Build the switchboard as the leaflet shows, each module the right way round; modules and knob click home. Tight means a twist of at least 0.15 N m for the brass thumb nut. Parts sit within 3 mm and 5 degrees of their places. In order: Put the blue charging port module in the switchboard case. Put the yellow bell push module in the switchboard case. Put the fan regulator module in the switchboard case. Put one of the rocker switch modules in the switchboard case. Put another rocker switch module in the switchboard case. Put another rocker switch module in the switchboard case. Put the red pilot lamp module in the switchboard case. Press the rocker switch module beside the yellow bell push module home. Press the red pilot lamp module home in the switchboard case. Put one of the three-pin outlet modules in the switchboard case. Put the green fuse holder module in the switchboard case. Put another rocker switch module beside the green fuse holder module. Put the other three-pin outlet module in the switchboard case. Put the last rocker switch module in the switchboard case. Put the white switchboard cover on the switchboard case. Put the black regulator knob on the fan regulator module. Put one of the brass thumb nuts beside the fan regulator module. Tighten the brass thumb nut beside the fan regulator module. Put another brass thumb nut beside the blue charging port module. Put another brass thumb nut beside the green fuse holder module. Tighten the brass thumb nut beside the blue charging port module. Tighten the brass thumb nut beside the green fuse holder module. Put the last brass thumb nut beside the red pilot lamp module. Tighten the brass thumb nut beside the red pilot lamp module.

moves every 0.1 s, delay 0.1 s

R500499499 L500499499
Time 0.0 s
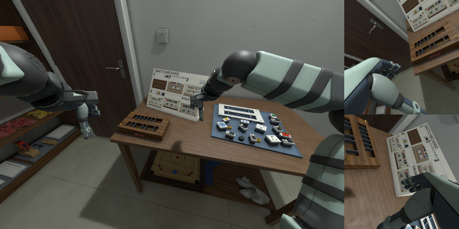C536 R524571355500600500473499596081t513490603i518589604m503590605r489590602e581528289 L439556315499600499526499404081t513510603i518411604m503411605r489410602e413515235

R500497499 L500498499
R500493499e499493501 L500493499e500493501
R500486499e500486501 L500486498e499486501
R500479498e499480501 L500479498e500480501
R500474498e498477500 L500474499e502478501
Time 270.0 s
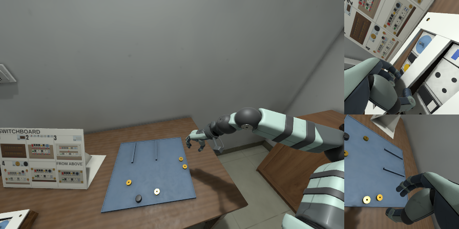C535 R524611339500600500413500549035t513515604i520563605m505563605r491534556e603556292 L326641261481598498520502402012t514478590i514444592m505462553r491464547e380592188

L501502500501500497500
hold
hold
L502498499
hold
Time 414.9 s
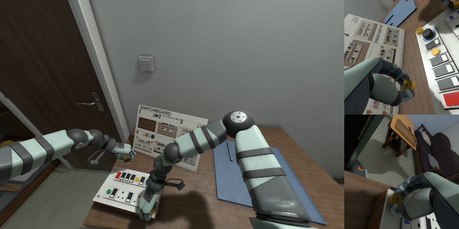C536 R478642288501600501425501434017t512525604i520556605m505554605r492534552e554559318 L442633334500600500404500473017t512476604i520446606m506447605r491464547e398554268

R500499498500537500500t500503499i500499499m500498499r500500501
R500499498500515501500t499500500i500501500m500501500
Rt500499500m500501500
R500499498i500502500m500501500
Rt501500500m500502500
Rt501498500i500504500m500504500
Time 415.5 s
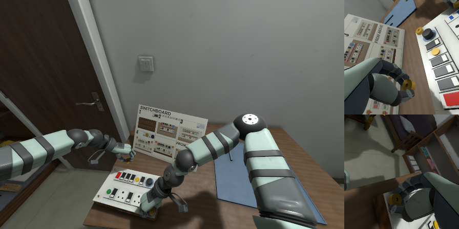C536 R478642288500600500407500462022t511523604i520558605m505556605r492534552e558561318 L442633334500600500404500473017t512476604i520446606m506447605r491464547e398554268

Rt501497500i500502500
Ri500501500
Ri500499500
Rt500498500i500500501m500501500r500500501
Rm500501500r500500502
Rt501498500i500501500
Ri500501500r500500502
hold
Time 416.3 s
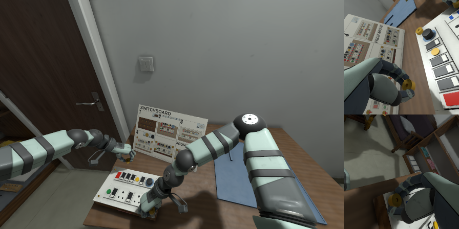C536 R478642288500600500407500462029t512518604i520560605m505561605r491534554e558561318 L442633334500600500404500473017t512476604i520446606m506447605r491464547e398554268

R501499499500497500500
R501500500500480500500
R500500500500461500500t500501500i500498500m500498500
R500500500500451500500t500504500i500495500m500495500
R500499499500452500500
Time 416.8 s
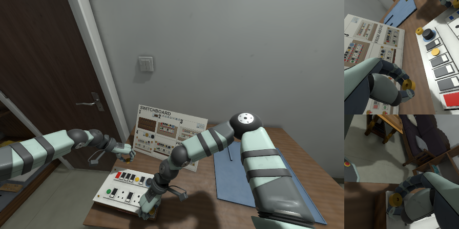C536 R478642288500600500434500425028t513519604i520559605m505559605r491534555e551559318 L442633334500600500404500473017t512476604i520446606m506447605r491464547e398554268

R500499499500469500500i500495500m500495500
Rt500503501i500495500m500495500
Ri500499500m500495500
Rt500501500m500499500
Rt501509497i499494498m500495497r500500499
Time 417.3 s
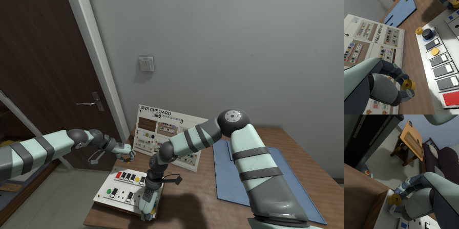C536 R478642288500600500457500410020t513522605i520556606m505554606r491534555e544556317 L442633334500600500404500473017t512476604i520446606m506447605r491464547e398554268

Rt502519493i498488496m500490495r500500498
Rt502522492i498486496m500488495
Rm500488495r500500498
Rt502522492m499487495r500500498
Rt502523491i498487495m499487494r500500498
Rt502525490i498486495m499486494r500500498
R501500500500502500500r500500498
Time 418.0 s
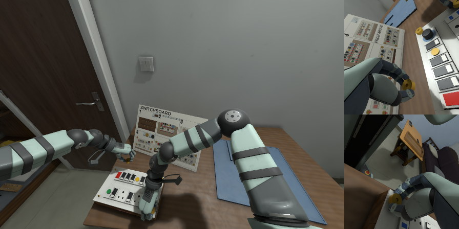C536 R478642288500600500457500410016t513525604i520554605m504553605r492534551e544557317 L442633334500600500404500473017t512476604i520446606m506447605r491464547e398554268

R501500500500513500500r500500498e514508503
R501499500500526500500r500500498
R501499500500533500500
R501500499500534500500r500501498
R501499499500534500500
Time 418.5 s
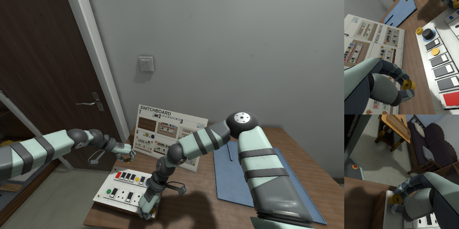C536 R478642288501600500423500436016t510525604i520553605m504554605r492535549e554560318 L442633334500600500404500473017t512476604i520446606m506447605r491464547e398554268

R500499500500532500500e515505500
R500499500500521500500
Rt508524490r500501499
hold
Rt507519494i498491497m500489495
